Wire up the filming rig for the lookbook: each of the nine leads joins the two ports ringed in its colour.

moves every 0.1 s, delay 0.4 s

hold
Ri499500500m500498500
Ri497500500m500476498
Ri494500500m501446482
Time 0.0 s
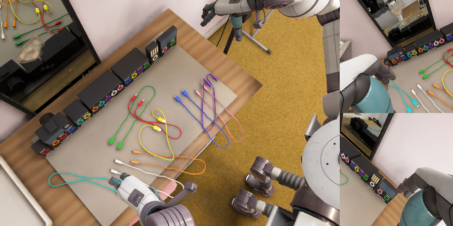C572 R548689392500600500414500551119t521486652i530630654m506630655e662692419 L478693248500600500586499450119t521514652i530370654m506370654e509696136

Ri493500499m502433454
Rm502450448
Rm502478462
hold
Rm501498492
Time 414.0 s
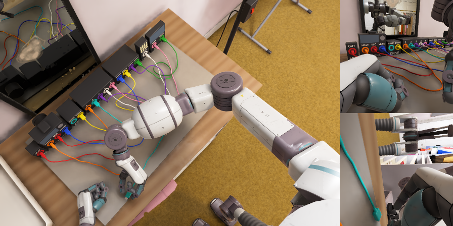C572 R459757247465564432588498452014t522534653i523582655m509554593e553708337 L429771251532579552560525424000t547422626i530447581m508450580e510769137

R500511499
R500509500
hold
R500502500
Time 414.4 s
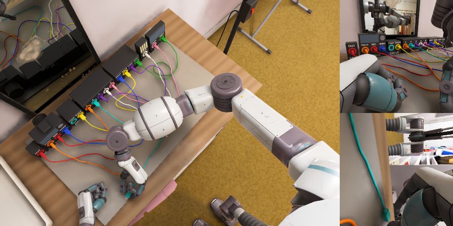C572 R459762248464564432588500453015t521533653i523583655m509554593e554710336 L430771251532579552560525424000t547422626i530447581m508450580e510770137

hold
hold
R500500500500500498500t501502500i501496500
R499500500499500497500t501506500i501493500
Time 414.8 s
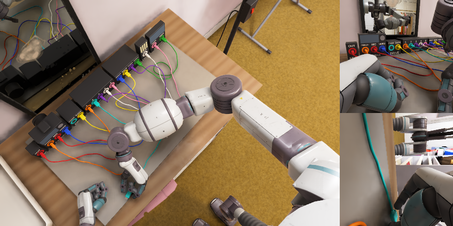C572 R459765248463564432588501453015t521533653i523583655m509554593e554711336 L430771251532579552560525424000t547422626i530447581m508450580e510770137

R499500500499500497500
Rt501506500i501493500
Rt501506500i500493500
R500501499t501506500i501493500
Rt501506499i501492499
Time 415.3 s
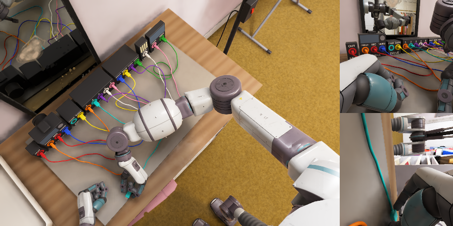C572 R458765248465564432588498453010t520535654i524578655m509554593e553711335 L429771251532579552560525424000t547422626i530447581m508450580e510770137

Rt502509497i502490496m500500499
Rt503518494i503482493m500500496
Rt504525491i505475489
Rm500500496
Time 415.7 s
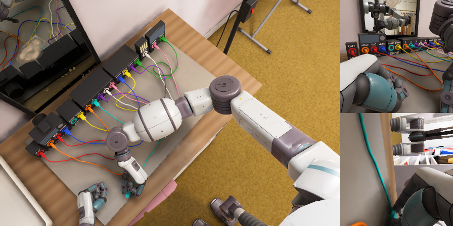C572 R459765248465564432588498453004t520539654i524573656m509554593e553711335 L430771251532579552560525424000t547422626i530447581m508450580e510770137

R500500500m500500496
R500496501m500500496
R500490502t506522493i500476490m500500496
R500485501
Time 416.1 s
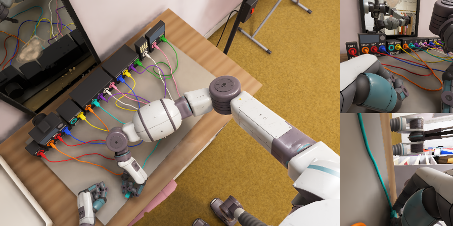C572 R458765247465564432588498453001t520541653i527572655m509554589e553711335 L430771251532579552560525424000t547422626i530447581m508450580e510770137

R500485500t507516495i499482493m500500496e499492504
R500491500t507510498i500489497m500500496e499494503
Re500497501
Rm500501497
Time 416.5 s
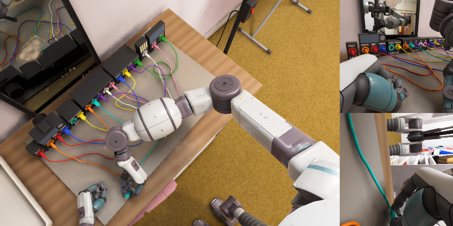C572 R458761248465564432588498453001t518541653i526572655m509554584e553710336 L429771252533579552560525424000t547422626i530447581m508450580e510770137

R500500500t503512497
R500500500
R499497502499503500500
R497495504499506500500
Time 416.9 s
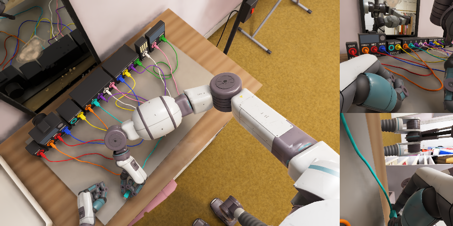C572 R458759248465565432588498453004t522539653i524572656m509555580e553708337 L429770251532579552560525424000t547422626i530447581m508450580e510769137

R495493509500512500500
R491490513500518500500e521497514
R489488517500523500500t501513496i502487495e527496517
R487486519500527500500t501515496i502484495e531496517
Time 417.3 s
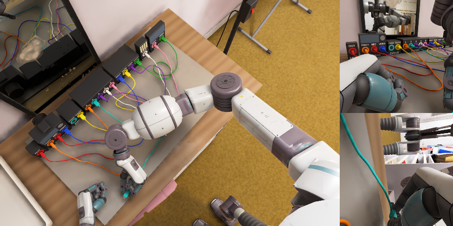C572 R458758248463564433586497449004t522540653i524572656m509555579e555709337 L429771251533579552560525424000t547422626i530447581m508450580e510769137

R484486521499530500500t502518495i503482494e532495516
R483488522499531501500t502520494i503480493e529492515
R482491523499531501500t503522493i504478491e525490513
R480494524500531501500t503524492i504476490e519486512
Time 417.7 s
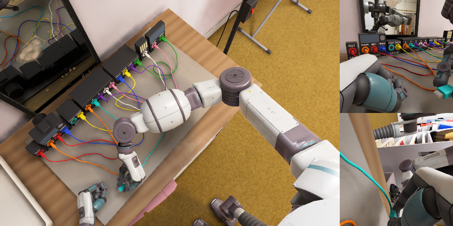C572 R452753256444565449566497425004t522540653i524572655m509555579e565707344 L429771251533579552560525424000t547422626i530447581m508450580e510770137

R479497525500530501500e511482511
R478498525500529501500
R479499524500526501500
R481499521500522501500
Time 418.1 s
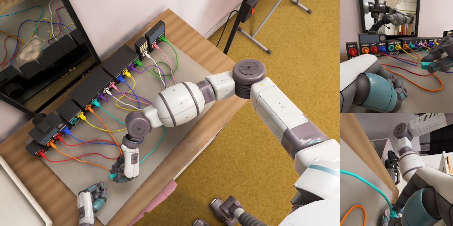C572 R444749267427565479525497403003t521540653i524571655m509555579e575702349 L429770252532579552560525424000t547422626i530447581m508450580e510769137

R482500520500520501500
R478499523500521501500
R474499527500523500500
R470499533500524501500
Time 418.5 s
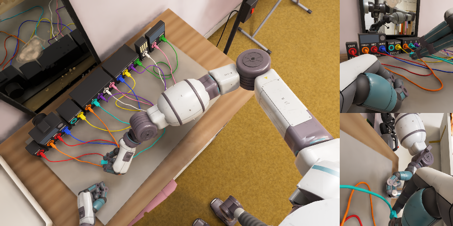C572 R434749278424565508488497401003t520540653i524571655m509555579e574692353 L429771251532579552560525424000t547422626i530447581m508450580e510770137

R465498540500525501500
R463499543501524501500
R464503539501519501500
R469509532501512501500
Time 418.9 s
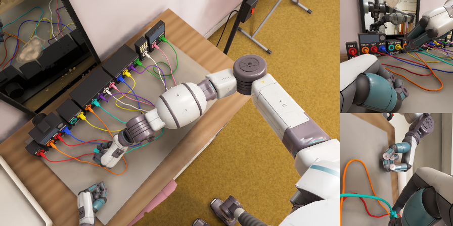C572 R424749291431565531457497410003t520540653i524571655m509555579e572704348 L430771251532579552560525424000t547422626i530447581m508450580e510770137

R475514524
R482516517
R488515511
R493511507t505523492i504478491
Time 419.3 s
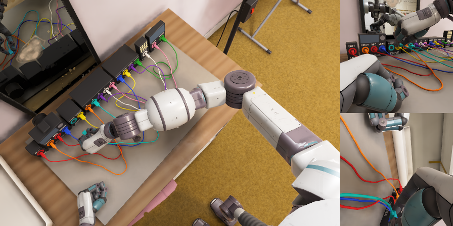C572 R410750308441565548435496424003t520540653i524571655m509555579e564713340 L429771251532579552560525424000t547422626i530447581m508450580e510770137

Rt504516496i502485495
R499501500t504511497i502490497
hold
Ri502489496
